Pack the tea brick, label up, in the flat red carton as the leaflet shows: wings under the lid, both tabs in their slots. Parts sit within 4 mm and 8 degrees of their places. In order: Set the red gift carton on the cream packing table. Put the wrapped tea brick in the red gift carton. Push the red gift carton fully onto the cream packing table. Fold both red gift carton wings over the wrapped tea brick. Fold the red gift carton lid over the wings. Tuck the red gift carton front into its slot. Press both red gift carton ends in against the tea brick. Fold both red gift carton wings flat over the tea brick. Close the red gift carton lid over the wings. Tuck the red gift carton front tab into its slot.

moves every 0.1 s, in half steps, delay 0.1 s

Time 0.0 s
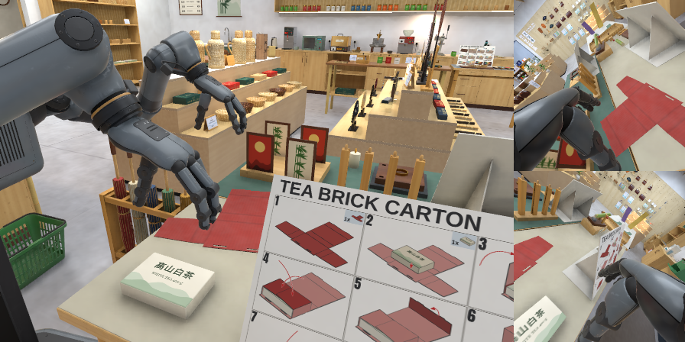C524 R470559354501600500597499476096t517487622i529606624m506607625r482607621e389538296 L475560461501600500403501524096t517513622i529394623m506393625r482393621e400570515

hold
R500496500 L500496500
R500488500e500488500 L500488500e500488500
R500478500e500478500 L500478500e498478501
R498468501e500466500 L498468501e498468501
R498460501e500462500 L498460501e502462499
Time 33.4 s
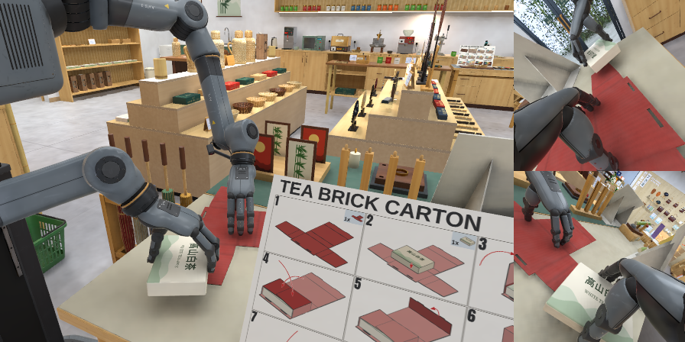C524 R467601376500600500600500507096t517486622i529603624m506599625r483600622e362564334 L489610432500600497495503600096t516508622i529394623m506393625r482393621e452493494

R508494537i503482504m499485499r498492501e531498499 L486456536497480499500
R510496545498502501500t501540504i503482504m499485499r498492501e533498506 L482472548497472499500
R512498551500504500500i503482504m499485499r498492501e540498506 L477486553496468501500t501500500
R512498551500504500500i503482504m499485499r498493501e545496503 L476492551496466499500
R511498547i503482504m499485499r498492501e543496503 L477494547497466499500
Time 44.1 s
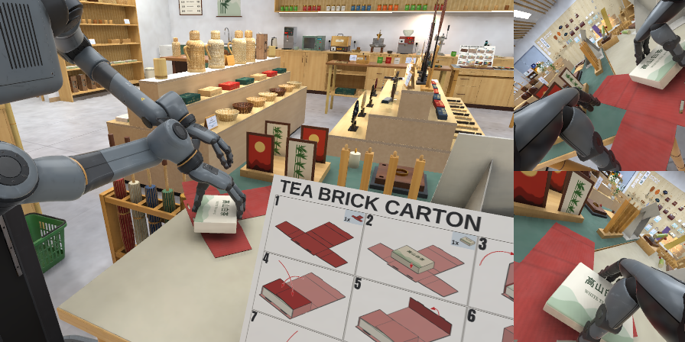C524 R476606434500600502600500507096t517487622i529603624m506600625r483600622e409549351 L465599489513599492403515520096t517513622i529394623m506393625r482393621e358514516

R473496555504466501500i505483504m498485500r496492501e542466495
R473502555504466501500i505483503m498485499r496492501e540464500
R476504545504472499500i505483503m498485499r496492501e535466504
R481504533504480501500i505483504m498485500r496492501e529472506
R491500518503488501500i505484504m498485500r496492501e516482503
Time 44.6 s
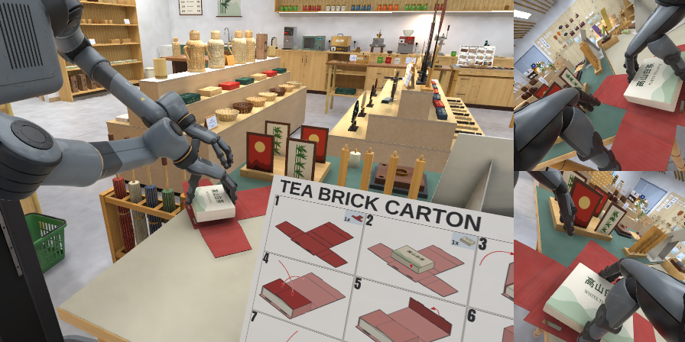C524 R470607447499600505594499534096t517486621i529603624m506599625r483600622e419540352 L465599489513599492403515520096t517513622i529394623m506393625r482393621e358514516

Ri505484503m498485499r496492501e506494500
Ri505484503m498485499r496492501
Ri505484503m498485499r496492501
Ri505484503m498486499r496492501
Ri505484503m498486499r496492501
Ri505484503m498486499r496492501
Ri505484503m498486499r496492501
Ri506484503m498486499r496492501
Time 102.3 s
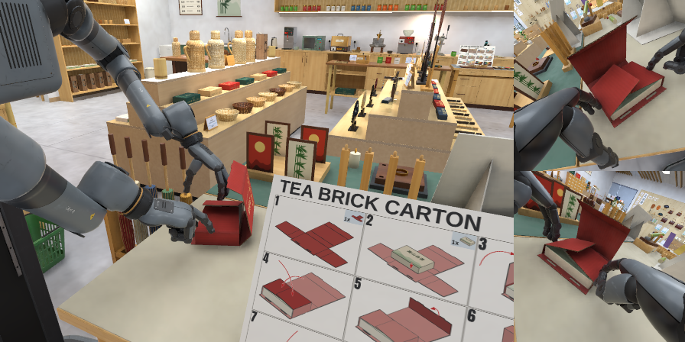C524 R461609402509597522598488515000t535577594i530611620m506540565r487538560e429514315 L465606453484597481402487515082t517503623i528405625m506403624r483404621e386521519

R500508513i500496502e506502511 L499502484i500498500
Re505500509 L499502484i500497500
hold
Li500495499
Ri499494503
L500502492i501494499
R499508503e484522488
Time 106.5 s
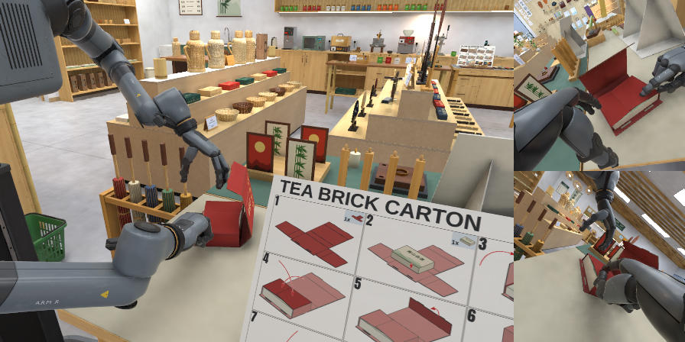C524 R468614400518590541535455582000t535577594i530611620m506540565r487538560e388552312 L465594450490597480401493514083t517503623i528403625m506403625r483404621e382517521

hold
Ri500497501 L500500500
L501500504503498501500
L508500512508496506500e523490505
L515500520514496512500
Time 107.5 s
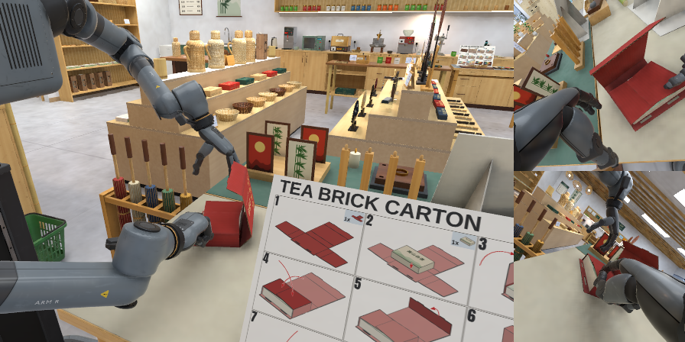C524 R468614400518590541535455582000t535577594i530610620m506540565r487538560e388552312 L474594458477597497403477505083t517503623i528403625m506403625r483404621e398515521

L593492502
Ri500496502 L591492496502500499500
Ri500497501 L592492492
Ri500496501 L593496490
Ri500498501 L589498484
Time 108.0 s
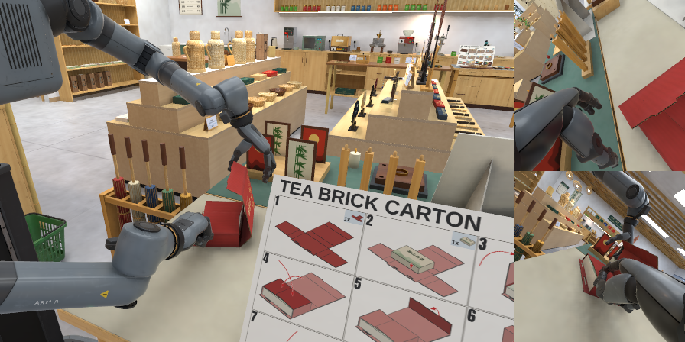C524 R468613400519589541535455582000t535577594i530610621m506540565r487538560e388552312 L499592458473596501404473502083t517503623i528403625m506403625r483404621e416523513

Ri500497501 L582498468
L570498451
Ri500497501 L545498429
Ri500497501 L519500414
Ri500496501 L499500410e529516457
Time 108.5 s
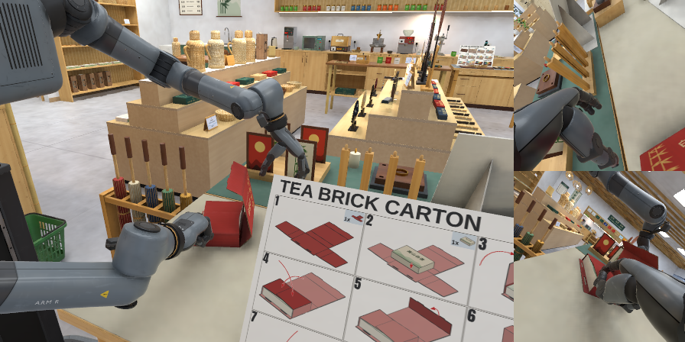C524 R468614400518589541535455582000t535577594i530610621m506540565r487538560e388552312 L519591445473596501404473502083t517503623i528403625m506403625r483404621e434531495

L486498410
L474498424
L465500442
L458498465
L450500482
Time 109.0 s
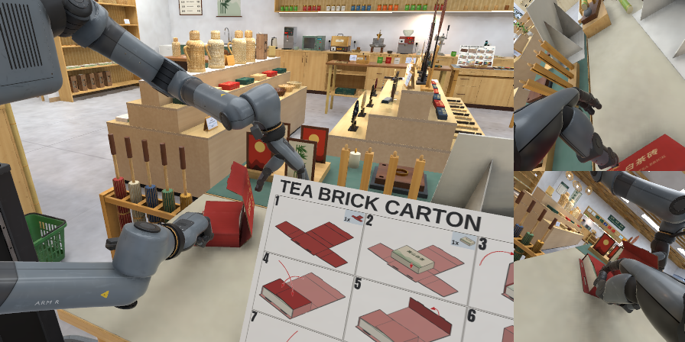C524 R468614400518589541535455582000t535577594i530610620m506540565r487538560e388552312 L513591425474597501403474502083t517503623i528403625m506403625r483404621e436535489

L455502491
L463504491
L467506489
L467508489
L470508491
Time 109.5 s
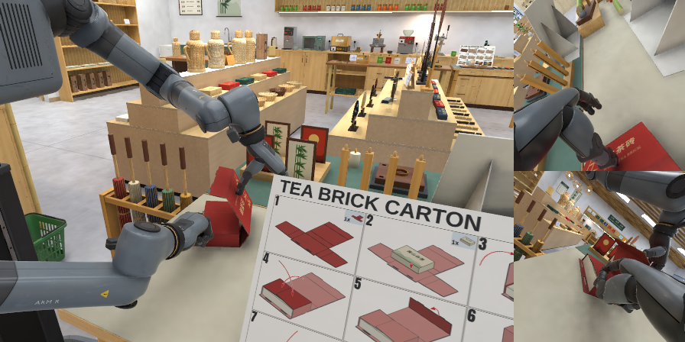C524 R468614400518589541535455582000t535577594i530610620m506540565r487538560e388552312 L502592422474597501403474502083t517503623i528403625m506403625r483404621e431537492

R500502500 L473508494
R500494500 L476510497t499500500
R499486498 L483510499
R498484488502502499500 L487508500
R495484478 L490506501
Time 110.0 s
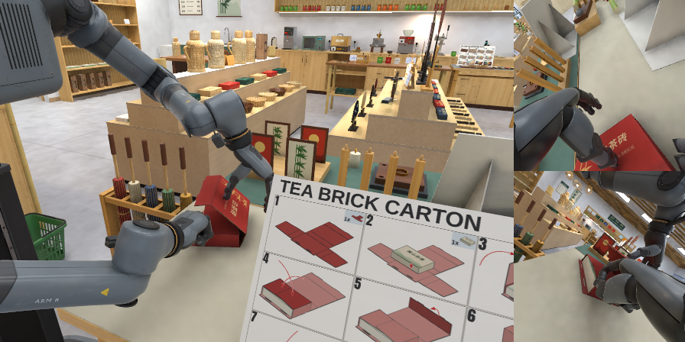C524 R468612400519590540535455582000t535577594i529608621m506540565r487538560e388551310 L496594421474597501404474502083t517503623i528403625m506403625r483404621e428538493

R498490467502500499500 L488506502
R502492460500496500500i500502500 L487508500t500501500
R503496457498496501500i500503499 L485510500
R506498458496496501500 L483512499e494498506
R507504462493498504500 L484514501
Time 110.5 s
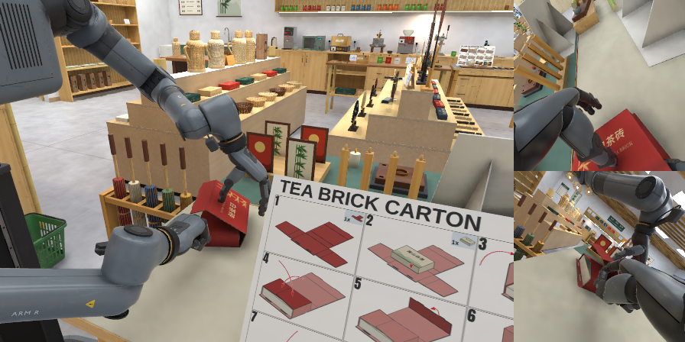C524 R468609390518589541534455583000t535577594i529609621m506540565r487538560e386548304 L492596421474596501404474502083t516503624i528403625m506403625r483404621e426539494

R509508468489498506500 L484514501
R510516480485500505500 L484518501
R512520492483500505500 L485518500
R511516503485500507500e534486502 L485520500
R507508510487500506500e533486504 L485520500t501501500
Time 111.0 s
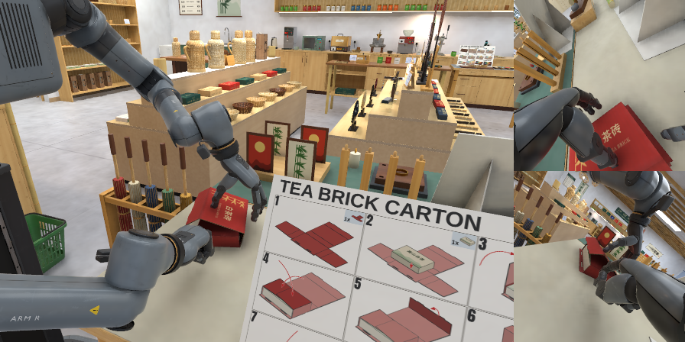C524 R471613384513595530535468588000t535577594i529610621m506540565r487538560e393543302 L488601421474596501404474502083t517503624i528403625m506403625r483404621e423540495

R505502515 L487520500
R500500515 L489520499
R498500513 L492516500
R499500511 L494512500
R501500510
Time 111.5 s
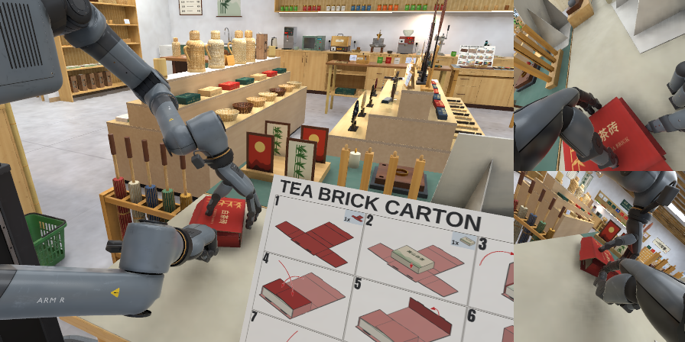C524 R471614387511596526536472589000t535577594i529609621m506540565r487538560e397542303 L485606421474596501404474502084t517504624i528403625m506403625r483404621e421541495

R501500510i500501500 L500504500t500499501
R500500508 L500502500
R500500506 Lt500499500
Ri500503499
hold
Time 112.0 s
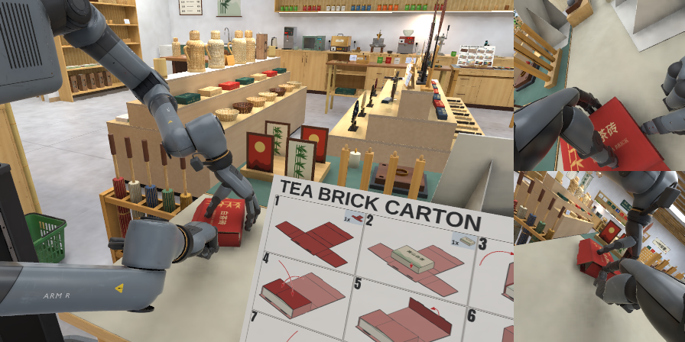C524 R472614389511596526536472589000t535577594i529608621m506540565r487538560e397543304 L485607421474596501404474502084t517504624i528403625m506403625r483404621e421541495

Ri500504499 Lt500499500
Ri500504498
hold
Ri500504498 Lt501499500
R498500501
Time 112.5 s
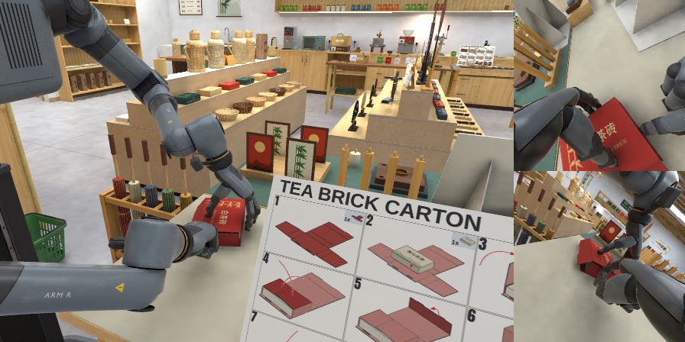C524 R472614389511596526536472589000t535577594i529609621m506540565r487538560e397543304 L485607421474596501404474502084t516503624i528403625m506403625r483404621e421541495

R489498487
R477498474499500498500 Lt501499500
R452496473496502489500i500501500 L496496501499500498500
R426494486494502481500i500498501 L494494500
R419494511492500473500 L492494500501500496500
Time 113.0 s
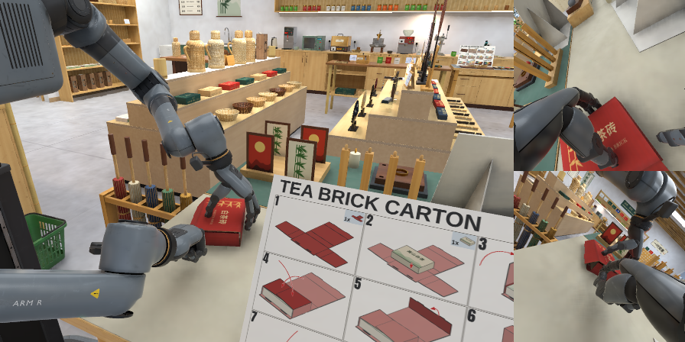C524 R464613385517596524535472589000t535577594i530613620m506540565r487538560e392541299 L485606421474597501403474502083t517503623i528403625m506403625r483404621e421541495

R431494534493500471500 L490494501
R459496542495502477500 L492498502499502498500
R482494543499500484500e526492502 L496498501499502498500
R496496539498498486500e480534523
R496500539496500489500 L496498501t499500500
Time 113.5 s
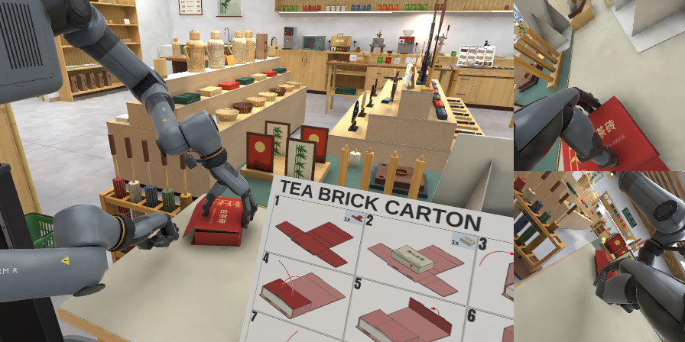C524 R452612394538591520529469590000t535577594i530611621m506540565r487538560e389537293 L483605421477597501403476503083t518503623i528403625m506403625r483403621e420541497

R503500537498502486500 L494494500499500498500
R512500544496500482500 L492494500501500496500
R519502540498500486500
R520504523 L498500501
R517508507499500498500
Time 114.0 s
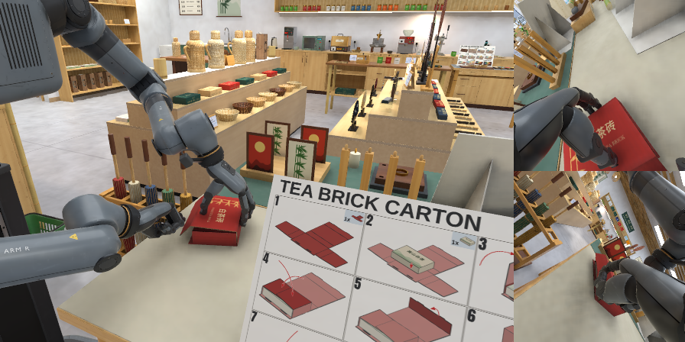C524 R456612404549586517525467591000t535577594i530611621m506540565r487538560e380551306 L482604421478598501402478503083t517503623i528403625m506403625r483403621e419541497

R513510500
R512510498 L498500501
R513510500i500499500
R515510500 L498500501
R516506497 Li500501500
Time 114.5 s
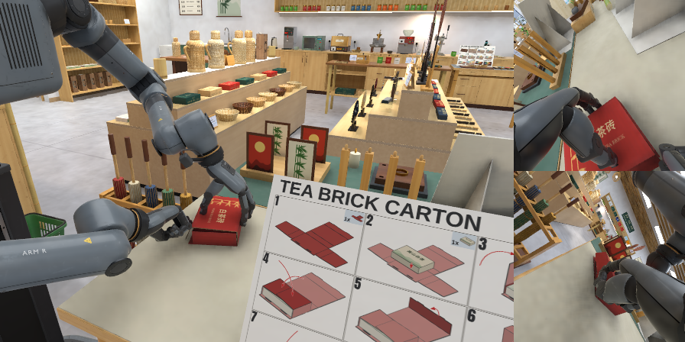C524 R459615404549585517525467591000t535577594i530610621m506540565r487538560e386549306 L482604421479598501402479503084t517503623i528403625m506403625r483403621e418541498

R514504498 Lm500501499
hold
hold
Lm500502500
Li500502500r500502500
R500502500500502500500 L496502499499500498500
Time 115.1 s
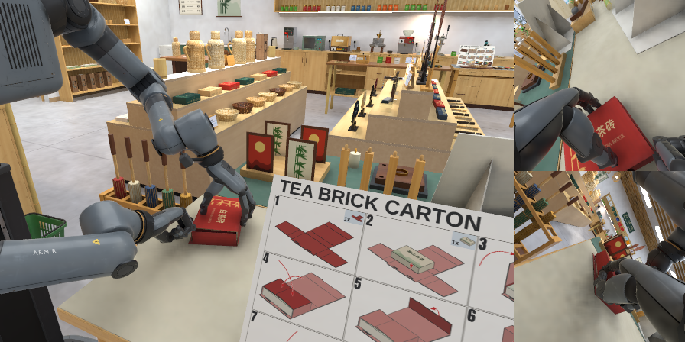C524 R461615404549585517525467591000t535577594i530610620m506540565r487538560e389548306 L482604421479598502402478503084t517503623i528403625m506402624r483402621e418541498

R498506501500504500500 L494506500499502496500m500503500
R498510501i500499501 L493508498498504494500m500503501
R500510500 L494510500
R503506501500502500500 L496510499501500497500i500502501
R504506501 L496512499501500497500
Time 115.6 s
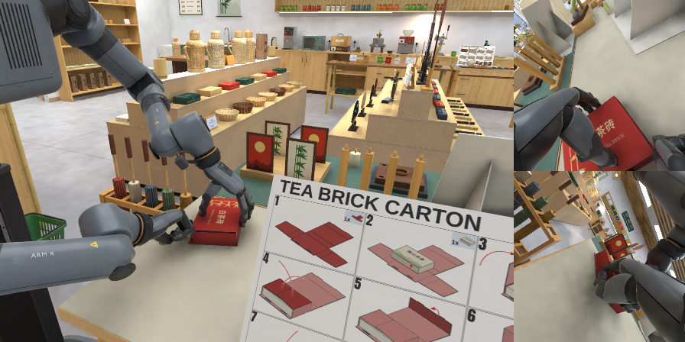C524 R460617405549585517526467591000t535577594i530610621m506540565r487538560e388549307 L481606421483599502402483505083t517503623i528403624m506403625r483403621e417541498

R502504499 L498510501
R497502499i500499500
R490500501i500499500 L503508501i500502500
R482496504e475510501 L504506501499500503500
R480492498e475504495 L508498500499500504500r500499500
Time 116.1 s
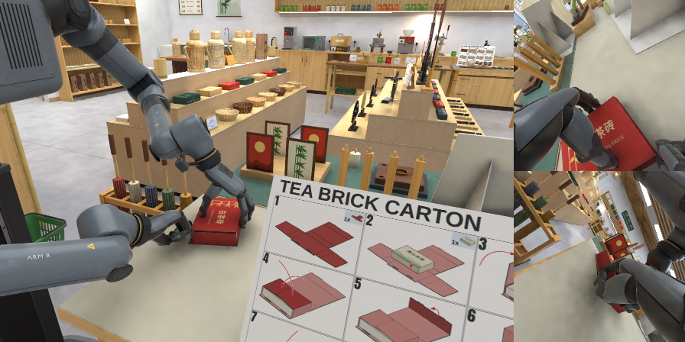C524 R458617405549585516526467591000t535577594i529609621m506540565r487538560e385551307 L482606421482598501402482505084t516505623i528405625m506405625r483404621e417542498

R481490487e473500488 L515486500500500506500t501497501m500499500
R485494486e479498488 L516482499502500506500i500499500
R494498494
Lt500501500i500499500
hold
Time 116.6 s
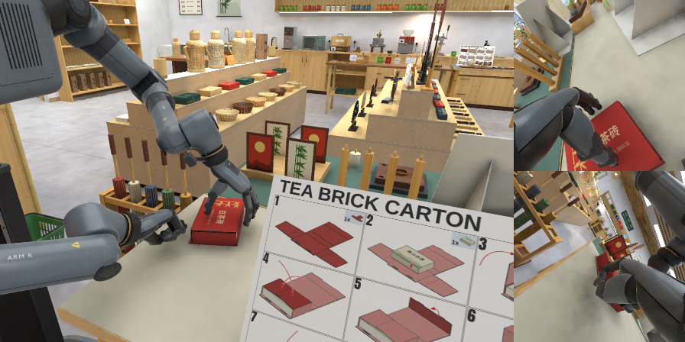C524 R455616403549585516527467591000t535577594i529609621m506540565r487538560e380551305 L484604421479598502402479505082t517503624i528404625m506404625r483403621e420541497

hold
hold
R493492479500500508500 L505474509499500504500
R489486459499502517500 L507452523498502507500
R492484448496502522500 L497456549493504504500
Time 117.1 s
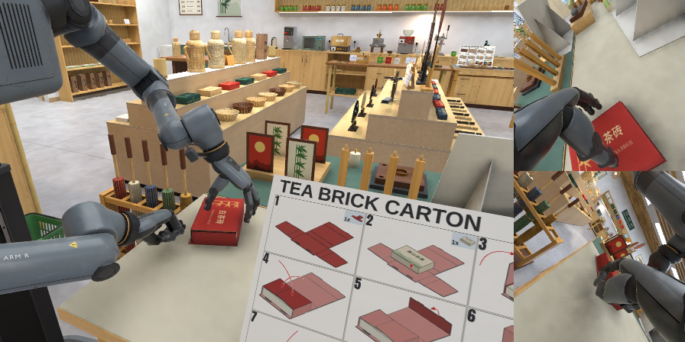C524 R454614398544588515529470591000t535577594i529609621m506540565r487538560e380548302 L485598423476597501403476506083t517503624i528404625m506404625r483403621e420538499

R493484445493502525500e502472466 L480474576489504499500e454442573
R500484448491504526500e507474470 L469486589486504496500
R508486451489504526500 L466496592486506496500
R519488460489502526500 L464502591488506495500
R533486471488502527500 L463504589487506493500
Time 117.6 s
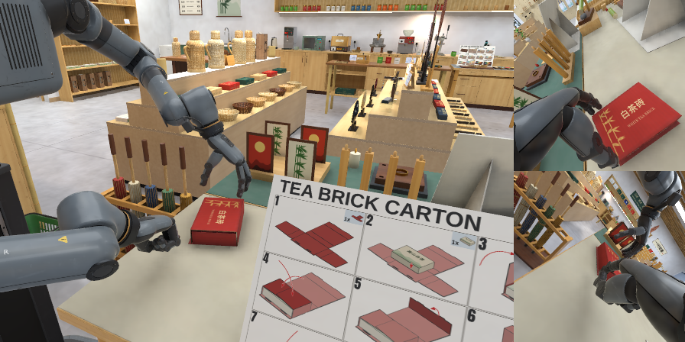C524 R454610385522597507537485592000t535577594i529609621m506540565r487538560e383542295 L477595446479597491403481513083t517503624i528404625m506404625r483403621e404519518

R550486484487502525500 L460512586487506493500
R563486499487502525500 L457522576488504495500
R565486507488500523500 L460540546491502497500
R558488511489500518500 L466552513496502499500
R537494518493500511500 L479536488
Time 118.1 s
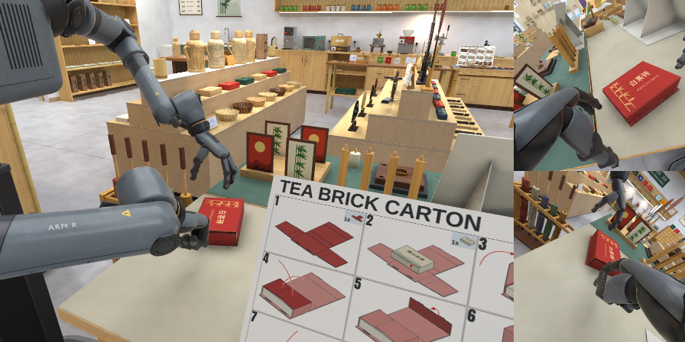C524 R469607384500600496540504592000t535577594i529609621m506540565r487538560e401539303 L467603461483597483403486519083t517503624i528404625m506404625r483403621e390509524

R514498523 L494510475500500500500
R501498523 L498500473
R498498521 L497500478
R500500519 L498500482
R502500512 L500500487
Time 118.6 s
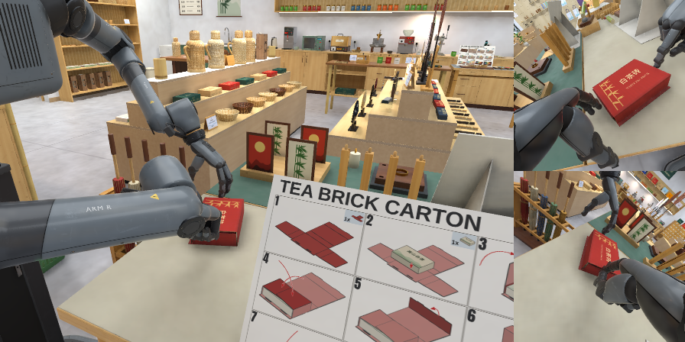C524 R471606389498600495540505592000t535577594i529609621m506540565r487538560e405540308 L466604455483597483403486519083t517503624i528404625m506404625r483403621e389515522

R502500508i500501500 L500500494
R501500502i500502499
R499500490i500503499 L499500509
R497500478i500503499 L501500523i500499500
R498500467 L503500535
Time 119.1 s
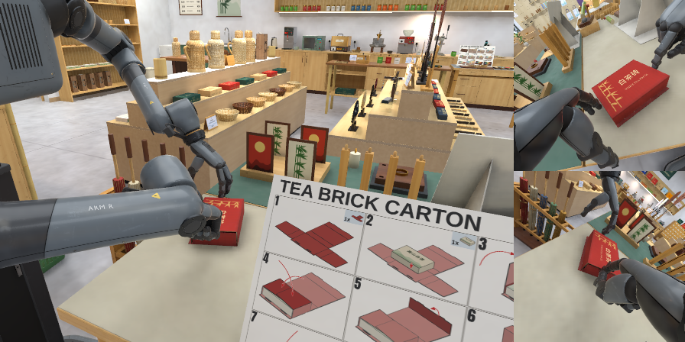C524 R471606388499600495540505592000t535577594i530610621m506540565r487538560e405540307 L466604457483597483403486519083t517503624i528404625m506404625r483403621e389514522

R497500463 L501500537
R497500476i500499500 L499500523
L500498508
hold
hold
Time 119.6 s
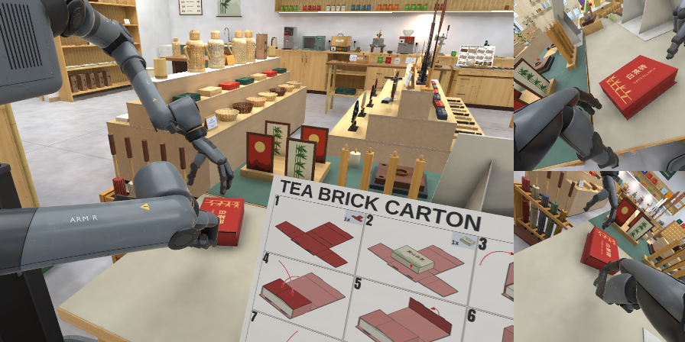C524 R470606383499600495540505592000t535577594i529610621m506540565r487538560e402539304 L466604462483597483403486519084t517503624i528403625m506404625r483403621e389510523

L500500500
hold
R501488491 L506490506t500506500i501494500m500493500r499494500
R502468480 L518470517t500509498i501491499m500489500r499493500
R503450470 L532450530r499493500
R503440461 L539438538t500505499r500495500
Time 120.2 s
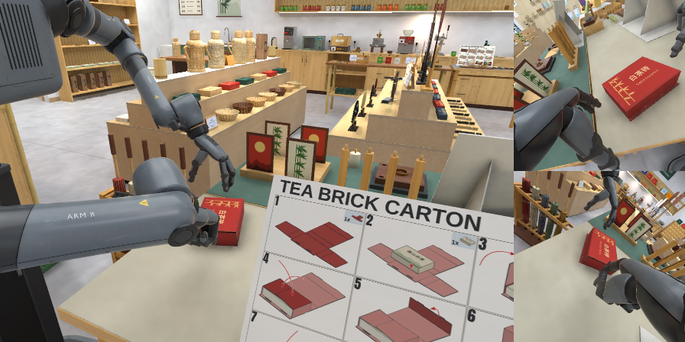C524 R471602380499600495540505592000t535577594i529610621m506540565r487538560e402536300 L469600464483597483403486519096t517510622i529396624m506395625r482397621e393502525

R503434457 L544430539
R503430457e495462464 L544430541
R503438463 L539438536e533410485
R504452472 L531450526e510452491
R500470481 L520468517e499482496
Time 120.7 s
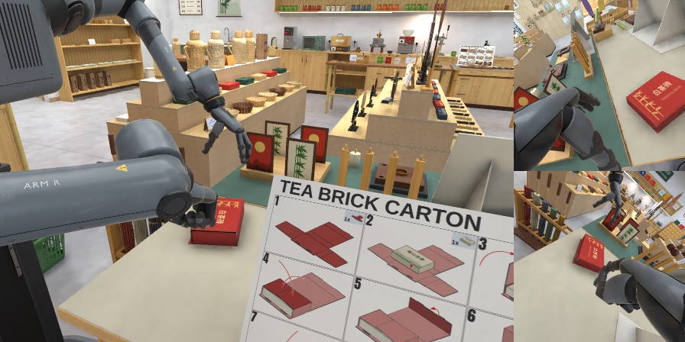C524 R471584369499600495540505592000t535577594i529610621m506540565r487538560e400528291 L480582474483597482403486519096t517513622i529394624m506393625r482393621e401478523

R501484491 Le499494498
hold
hold
R500502500 L500498500
hold
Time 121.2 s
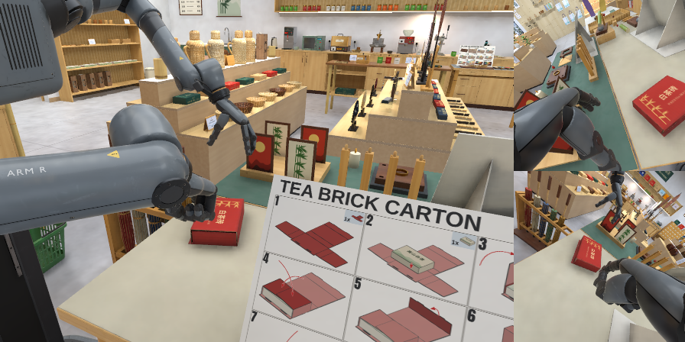C524 R472581368499600495540505592000t535577594i529610621m506540565r487538560e400527291 L482579476483597483403486519096t517513622i529394624m506393625r482393621e401477523

hold
hold
hold
hold
hold
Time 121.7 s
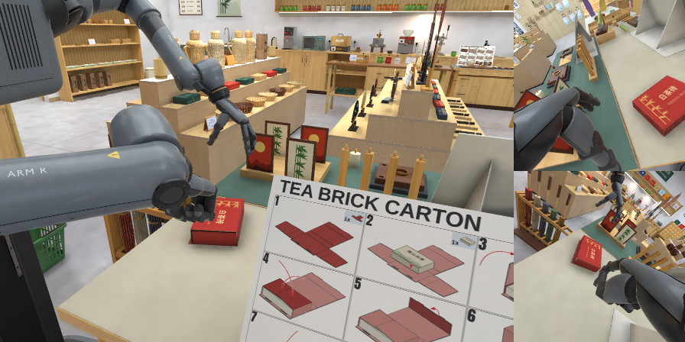C524 R472581368499600495540505592000t535577594i529610621m506540565r487538560e400527291 L482579476483597483403486519096t517513622i529394624m506393625r482393621e401477523

hold
L500500500
hold
hold
hold
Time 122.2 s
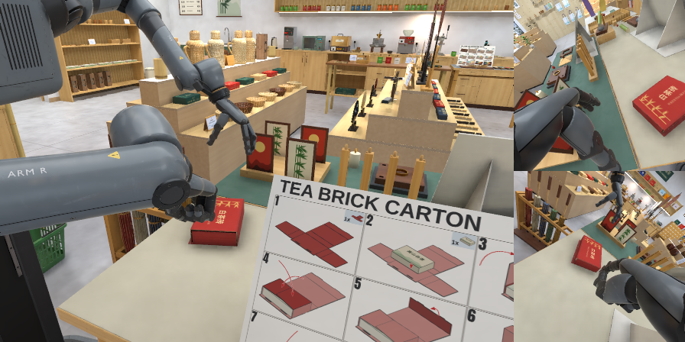C524 R472581368499600495540505592000t535577594i529610621m506540565r487538560e400527291 L482579476483597483403486519096t517513622i529394624m506393625r482393621e401477523

done
